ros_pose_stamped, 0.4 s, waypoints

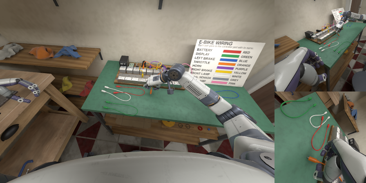R 529 -124 38, 22 -5 -97, 23 97 0, 13, tips 17 27 106, 18 67 108, 7 44 74, -10 40 66, -22 39 60. L 390 479 183, -25 -49 -84, -75 64 -15, 24, tips 15 -28 124, 21 -66 125, 4 -66 125, -12 -67 122, -27 -69 109. Base. Camera 125 -4 537, 61 -3 -79, -5 -100 0
right_pose: {position: {x: 0.5295, y: -0.1243, z: 0.0377}, orientation: {x: 0.116, y: 0.987, z: -0.013, w: 0.112}}
right_gripper: {position: 0.0128}
right_thumb: {thumb_x: 0.0172, thumb_y: 0.0273, thumb_z: 0.1061}
right_index: {index_x: 0.0176, index_y: 0.0666, index_z: 0.1075}
right_middle: {middle_x: 0.0065, middle_y: 0.0436, middle_z: 0.0739}
right_ring: {ring_x: -0.0100, ring_y: 0.0400, ring_z: 0.0662}
right_little: {little_x: -0.0218, little_y: 0.0389, little_z: 0.0595}
left_pose: {position: {x: 0.3903, y: 0.4788, z: 0.1829}, orientation: {x: 0.381, y: -0.879, z: 0.182, w: 0.220}}
left_gripper: {position: 0.0238}
left_thumb: {thumb_x: 0.0151, thumb_y: -0.0275, thumb_z: 0.1244}
left_index: {index_x: 0.0210, index_y: -0.0661, index_z: 0.1254}
left_middle: {middle_x: 0.0041, middle_y: -0.0665, middle_z: 0.1250}
left_ring: {ring_x: -0.0124, ring_y: -0.0672, ring_z: 0.1217}
left_little: {little_x: -0.0274, little_y: -0.0688, little_z: 0.1093}
base: {forward: 0.0000, left: 0.0000, turn_left: 0.000}

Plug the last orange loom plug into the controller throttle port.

right_pose: {position: {x: 0.5296, y: -0.1239, z: 0.0114}, orientation: {x: 0.116, y: 0.987, z: -0.012, w: 0.113}}
right_gripper: {position: 0.0129}
right_thumb: {thumb_x: 0.0167, thumb_y: 0.0274, thumb_z: 0.1060}
right_index: {index_x: 0.0176, index_y: 0.0665, index_z: 0.1075}
right_middle: {middle_x: 0.0065, middle_y: 0.0437, middle_z: 0.0741}
right_ring: {ring_x: -0.0101, ring_y: 0.0409, ring_z: 0.0654}
right_little: {little_x: -0.0215, little_y: 0.0389, little_z: 0.0596}
left_pose: {position: {x: 0.3904, y: 0.4786, z: 0.1829}, orientation: {x: 0.385, y: -0.879, z: 0.180, w: 0.218}}
left_gripper: {position: 0.0234}
left_thumb: {thumb_x: 0.0152, thumb_y: -0.0275, thumb_z: 0.1244}
left_index: {index_x: 0.0210, index_y: -0.0664, index_z: 0.1247}
left_middle: {middle_x: 0.0041, middle_y: -0.0658, middle_z: 0.1255}
left_ring: {ring_x: -0.0124, ring_y: -0.0668, ring_z: 0.1217}
left_little: {little_x: -0.0275, little_y: -0.0690, little_z: 0.1094}
base: {forward: 0.0000, left: 0.0001, turn_left: 0.000}
